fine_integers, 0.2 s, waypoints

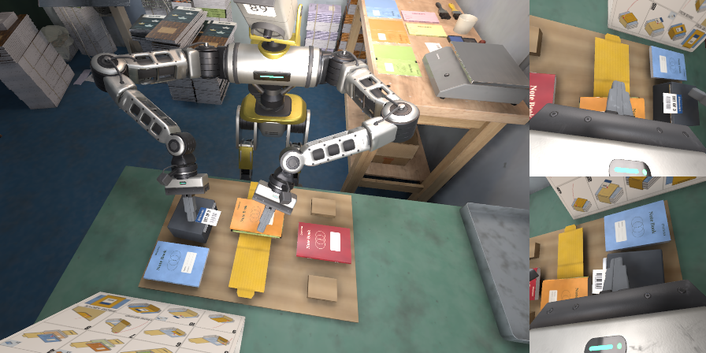R 532 -196 119, 65 13 -75, 5 -99 -13, 0. L 546 9 120, 60 -32 -73, -24 -95 21, 0. Base. Camera 847 43 790, -58 -5 -81, -9 100 0
53174,-19573,11935,-28139,21,-10421,0,54597,856,11966,26747,-2231,9687,0,0,0,0

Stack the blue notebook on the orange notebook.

56241,-23812,11968,-28318,-46,-9783,0,57766,-2981,11946,26247,-2488,9600,36,-10,2,-1
